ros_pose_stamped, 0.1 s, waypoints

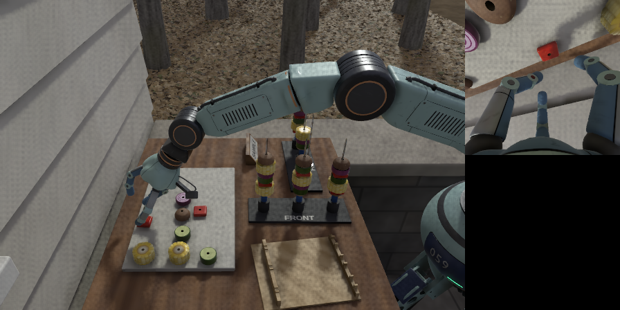R 682 -379 67, 47 -24 -85, 87 27 41, 55, tips 0 -8 147, 53 31 147, -33 19 147. Base. Camera 724 313 656, -31 -76 -57, -92 38 -1
pose: {position: {x: 0.6822, y: -0.3791, z: 0.0668}, orientation: {x: 0.603, y: 0.749, z: 0.058, w: 0.269}}
gripper: {position: 0.0553}
thumb: {thumb_x: 0.0000, thumb_y: -0.0078, thumb_z: 0.1467}
index: {index_x: 0.0532, index_y: 0.0310, index_z: 0.1467}
middle: {middle_x: -0.0326, middle_y: 0.0186, middle_z: 0.1468}
base: {forward: 0.0000, left: 0.0000, turn_left: 0.000}

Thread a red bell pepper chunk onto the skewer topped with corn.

pose: {position: {x: 0.6822, y: -0.3791, z: 0.0368}, orientation: {x: 0.603, y: 0.749, z: 0.058, w: 0.268}}
gripper: {position: 0.0555}
thumb: {thumb_x: 0.0000, thumb_y: -0.0075, thumb_z: 0.1474}
index: {index_x: 0.0527, index_y: 0.0313, index_z: 0.1473}
middle: {middle_x: -0.0329, middle_y: 0.0186, middle_z: 0.1469}
base: {forward: 0.0009, left: 0.0003, turn_left: 0.000}
